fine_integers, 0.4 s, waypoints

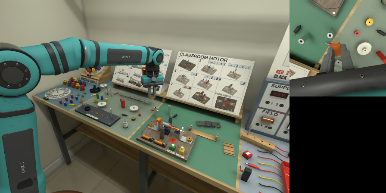R 629 -347 136, 1 0 -100, -48 88 0, 15. Camera -124 -495 558, 85 21 -49, 25 -97 1
62874,-34655,13557,-7752,30380,41,1484

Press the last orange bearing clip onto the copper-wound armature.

52486,-45868,13526,-217,31405,0,0
